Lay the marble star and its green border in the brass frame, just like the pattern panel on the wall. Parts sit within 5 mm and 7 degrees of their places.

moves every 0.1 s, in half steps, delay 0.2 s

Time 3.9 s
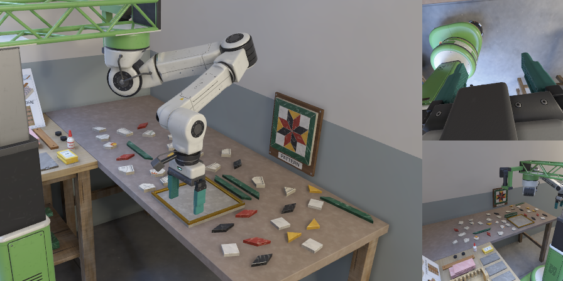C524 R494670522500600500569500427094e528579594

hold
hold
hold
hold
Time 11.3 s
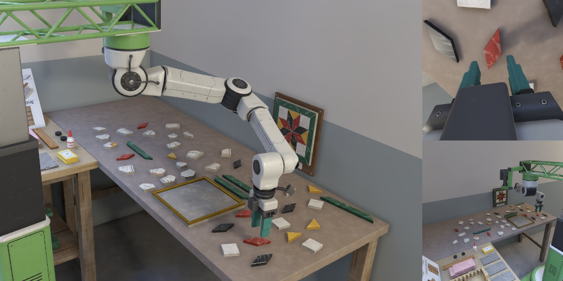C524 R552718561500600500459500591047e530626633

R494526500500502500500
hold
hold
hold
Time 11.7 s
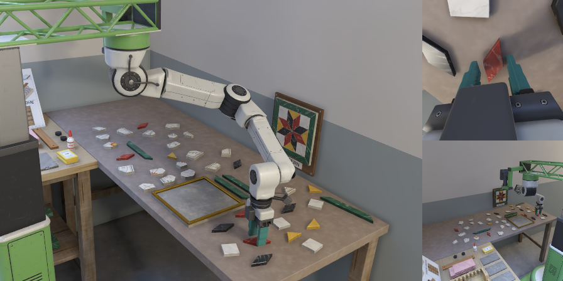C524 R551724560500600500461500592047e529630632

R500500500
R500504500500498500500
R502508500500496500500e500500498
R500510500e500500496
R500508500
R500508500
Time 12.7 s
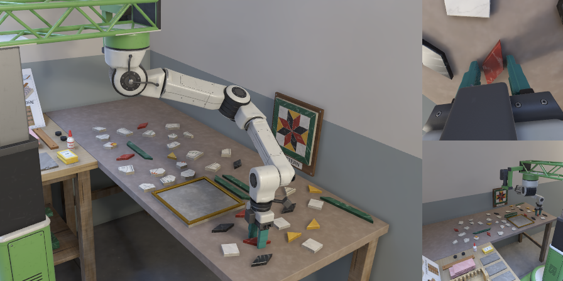C524 R551727560500600500459500591047e529631631

R498506498
R500506498
R500500500
hold
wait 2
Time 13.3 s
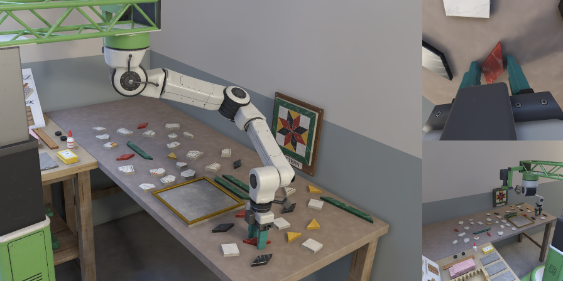C524 R551727560500600500459500591047e529632631

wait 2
R500498498
R500496498500500498460
R500496500500502498460
R500496500500502500460
R500498500
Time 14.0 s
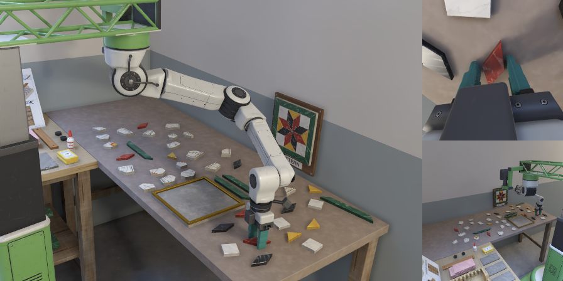C524 R551727560501600500459500591047e529632631

hold
R498500500500500500460
R500500500498500500466
hold
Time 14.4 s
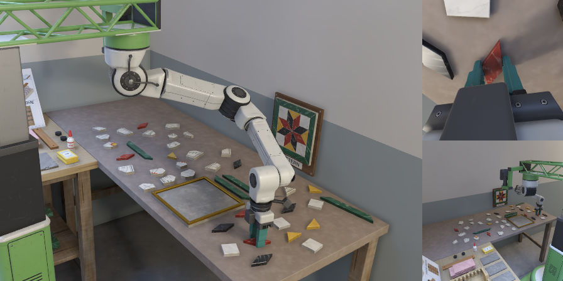C524 R551726560500600500460500592034e529631631

R500500500
hold
hold
R498480500
R496458504500498500500
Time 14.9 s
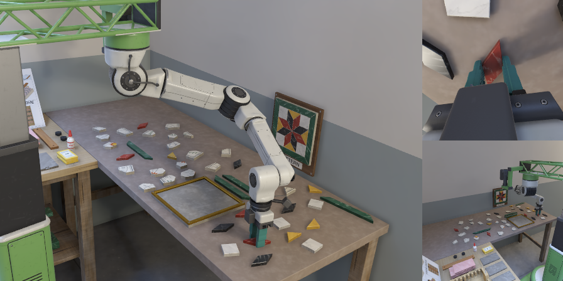C524 R551726560500600500460501592033e529631631

R485442517500496500500
R468440532502494500500e500452542
R447452551502494500500
R432468565500494502500
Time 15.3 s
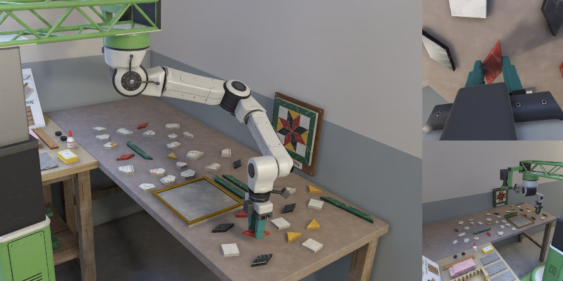C524 R547716564501600500457501590033e529624638

R424486574500492502500e474480577
R424494574500492500500
R424500574500492500500
R424500576500492502500
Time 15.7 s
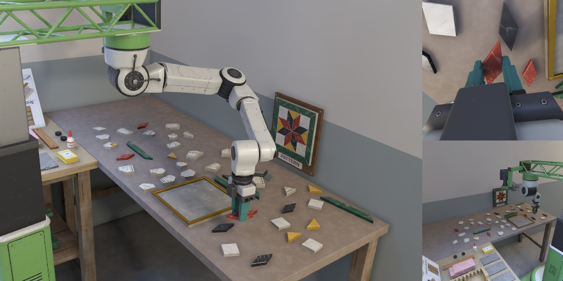C524 R534712576501600500453501588033e526620650

R424500576502494502500e460484568
R424500574502494500500e456486566
R424502574500492500500e450486565
R424502574500492502500e444488567
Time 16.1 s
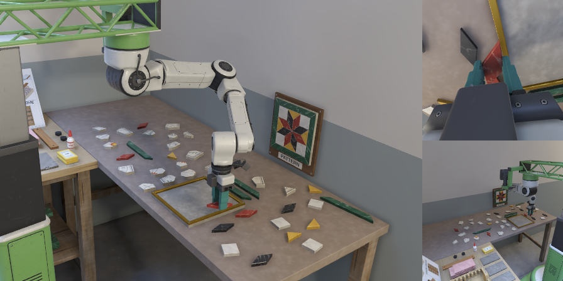C524 R516712594501600500448501586033e515617669

R424506574502492502500e441494563
R426512572502494500500e437498561
R435520563500494500500e441498553
R447526551500494502500e450504539
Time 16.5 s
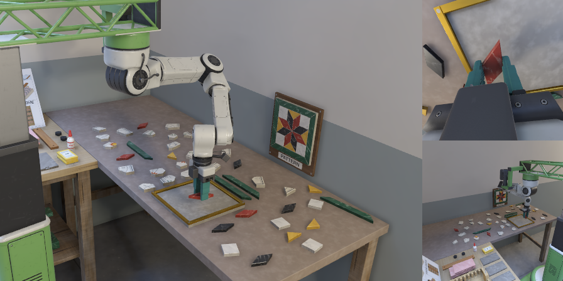C524 R500713610501600500444501583033e502615683

R464528536
R477524521500498500500
R489514509
hold
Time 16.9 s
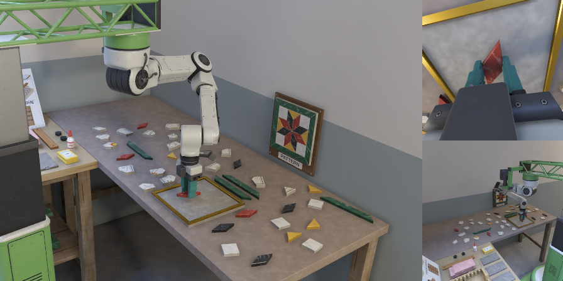C524 R492719618500600500441501581033e493617689

hold
hold
R498500500
R494502500500498500500
R492504498
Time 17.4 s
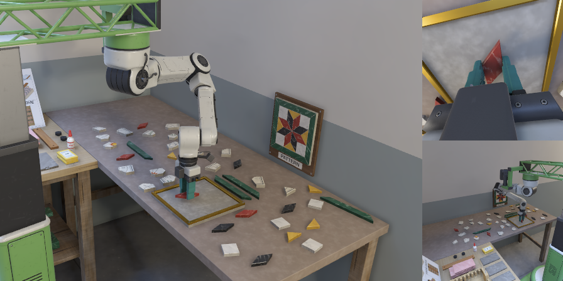C524 R491720619500600500441501581033e493618690

R494506498
R498508500
R500510500
R500510500
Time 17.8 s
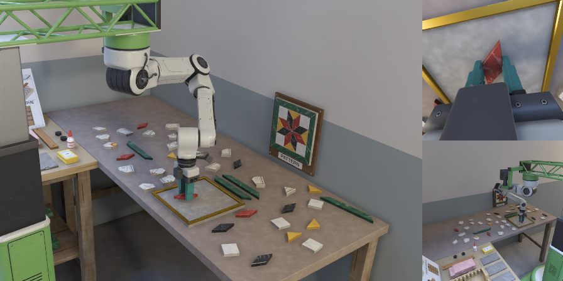C524 R490721618500600500440501580033e492619690

R500510500
R500508500
hold
hold
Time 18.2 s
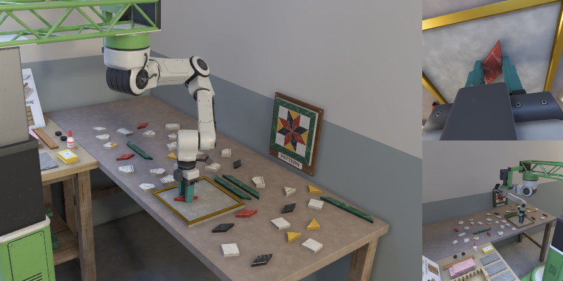C524 R490723619500600500440501580033e492621689

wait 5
R500500500500500500510
R500500500500500500506
hold
hold
hold
R500486498
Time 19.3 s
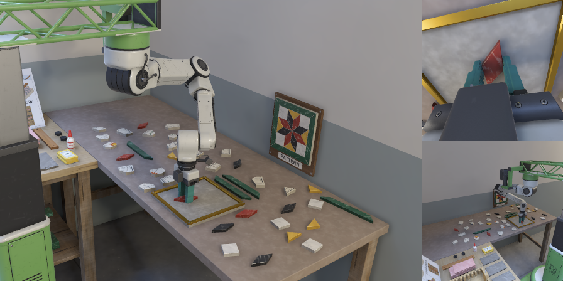C524 R490723619500600500440500580040e492621689

R502466496502498502508
R515454481502494502500
R532450458500490500500
R547460436500488500500
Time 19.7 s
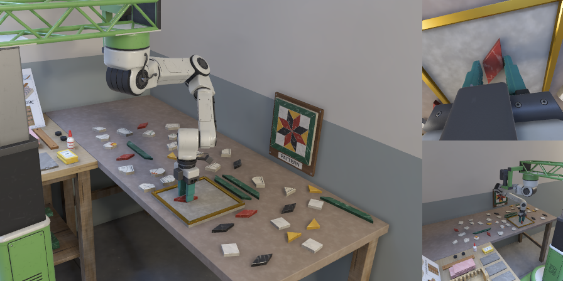C524 R490720618500600500440500580039e493619689

R558476423500486500500
R565490413500486500500
R567498411500484500500
R567504411500484500500e560530423
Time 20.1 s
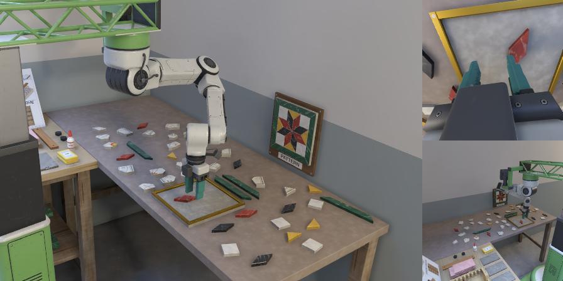C524 R500712606500600501433499575047e503620681

R567508413500486498500e554526423
R560514421500486498500e542530430
R550522433498488500500e529532437
R539526450498490500500e521524453
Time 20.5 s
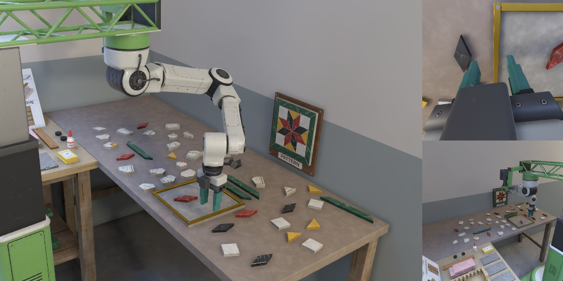C524 R514713588499600501425499567047e516626665

R526526467500494498500
R513518483500496498500
R504508494
R502502500
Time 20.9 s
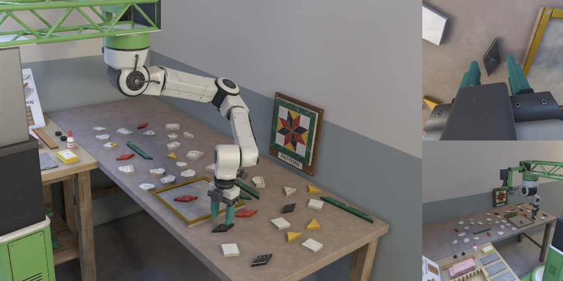C524 R523718576499600501421499561047e521632654

hold
hold
R498508502
R494520504500498500500
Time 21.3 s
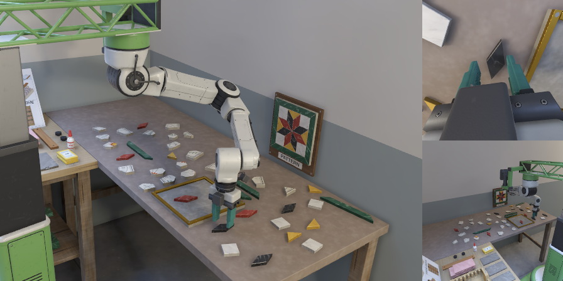C524 R523719576500600501420499560047e521633653

R494528504
R496526502498498500500
R500518500
R504510498500500500460
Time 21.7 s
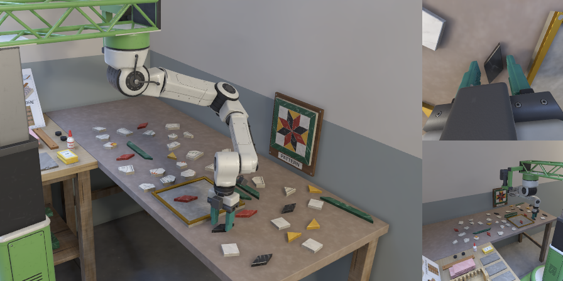C524 R522724576500600500419500559047e520636653

R502506498500500500460
R498502500500500500460
R496500502
hold
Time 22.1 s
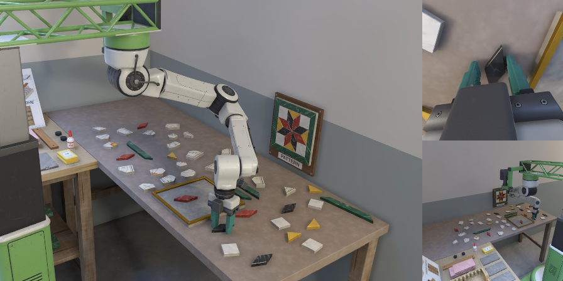C524 R523726576500600500419500559047e519637653

R498500500500500500460
R500500500500500500466
hold
R500500500
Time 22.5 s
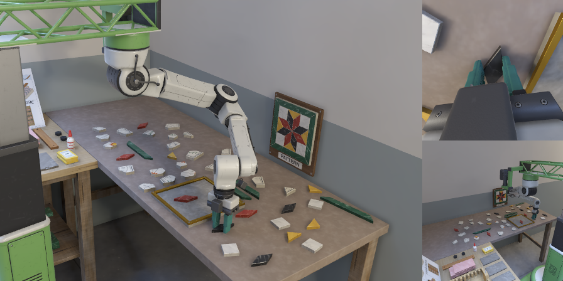C524 R522726576500600500419500559033e519637653

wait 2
R498482500
R498464502500498500500
R489448513500490500500
R476442529500482500500
R461452548500476500500e477472551
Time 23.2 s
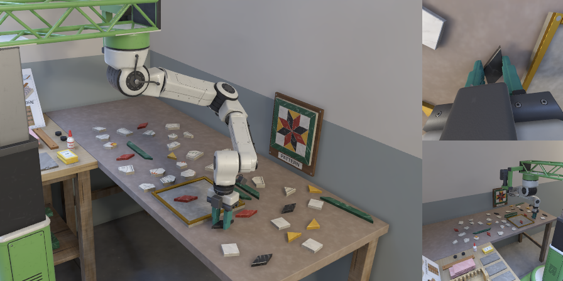C524 R521719577500600500418500557033e519634656

R449468561500474500500e467476560
R442484569500474500500
R440494571502474500500
R440504571502472502500
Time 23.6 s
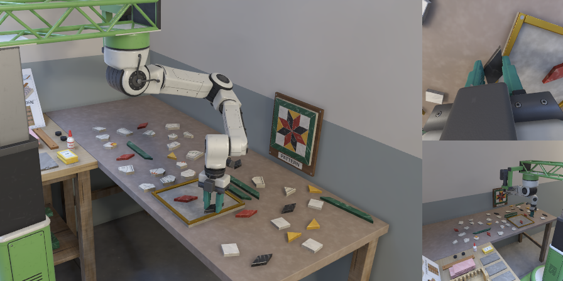C524 R513712587500600499410501543033e515630665

R442510569500474502500
R451518561500476500500
R459522548500480500500
R472526533500486500500
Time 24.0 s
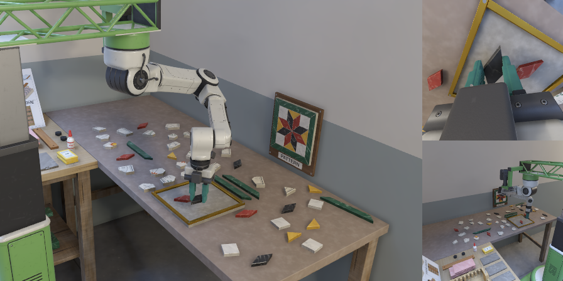C524 R501713602500600500403500525033e501630680

R483522519500490500500
R491514510
hold
hold
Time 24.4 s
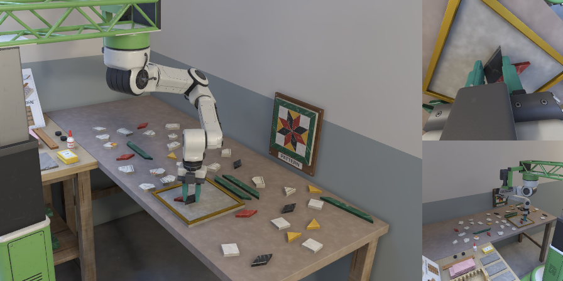C524 R495718609500600499401500515033e491633687

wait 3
R500502498
R500504498502498500500
R500506500
R500506500
R500508500
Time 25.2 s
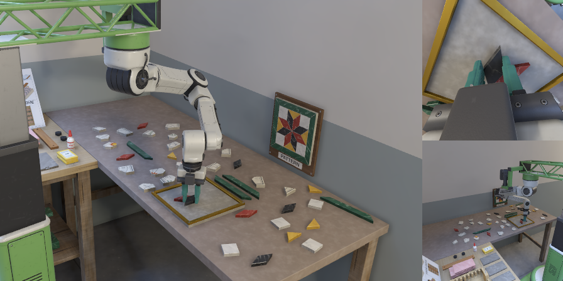C524 R495719609500600500401500514033e491633687

R500510502
R498512502
R498510502
R498506500
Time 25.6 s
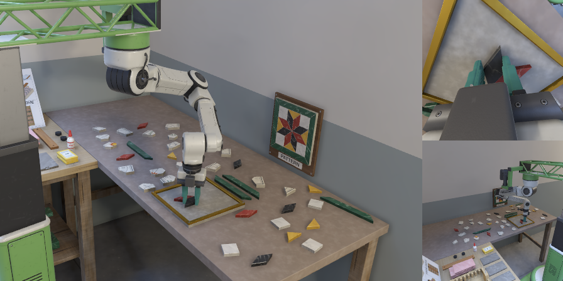C524 R495721609500600500401500514033e491634686

R500502500
hold
hold
R500500500500500500510
R500500500500500500506
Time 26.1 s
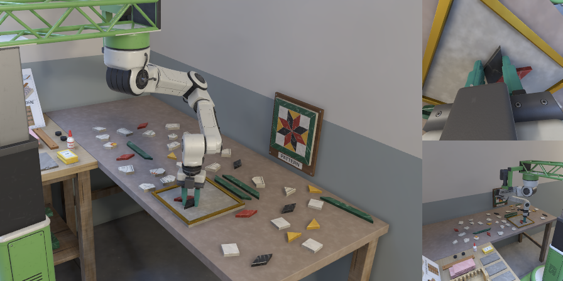C524 R495723609500600500401500514033e491635686

hold
hold
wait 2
R500490500
R502472502500502500500
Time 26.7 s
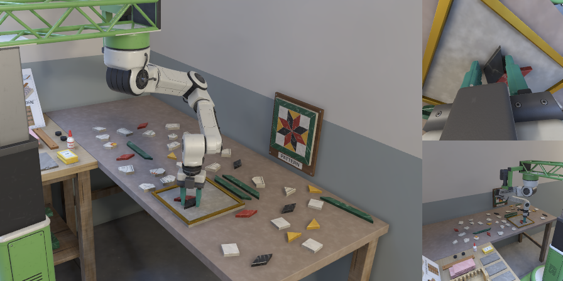C524 R495723609500600500401500514043e491635686

R509458517500504500506
R520452539500508500500e488430529
R533460564500512500500
R540474580500514500500
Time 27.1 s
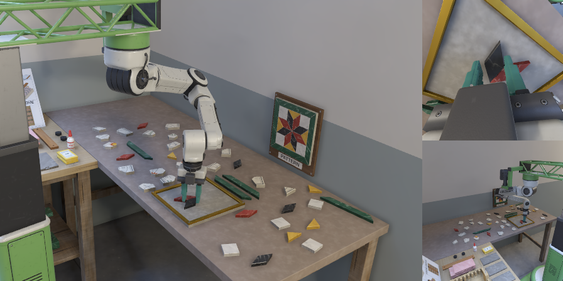C524 R496718610500600500401500515039e491631688

R545488591500516500500
R549496593500516500500
R549498593500516500500
R547498593500516500500
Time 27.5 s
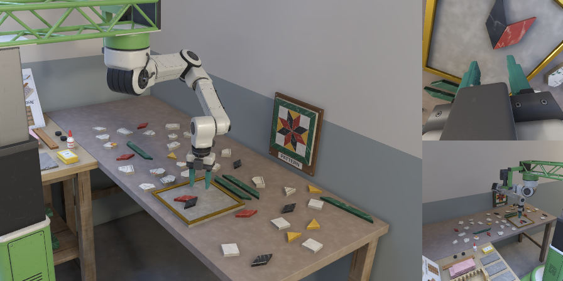C524 R505712629500600500404500527048e480611697

R547500595500516500500
R549500595500514500500e471472511
R549500595500514500500
R549498593500516500500
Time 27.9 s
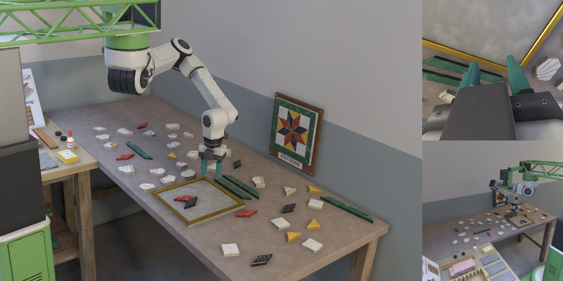C524 R514711646500600500407500536048e474605700

R547500593500516500500
R547500593500516500500e486506505
R547500593500516498500e490512503
R549500593500516498500e496516502
